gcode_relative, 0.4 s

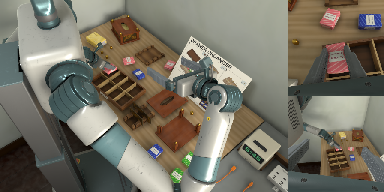R 388 -154 580, -22 91 -34, 97 19 -14, 128. L 285 419 79, 56 29 -78, 45 -89 0, 40. Base. Camera 108 -726 1205, 20 59 -78, 95 -32 0

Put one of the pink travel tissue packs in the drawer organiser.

T1 G91 G1 X0.2 Y0.0 Z0.0
T2 G91 G1 X3.1 Y1.4 Z-19.0 A-5.7 B11.6 C-0.1 S39.0
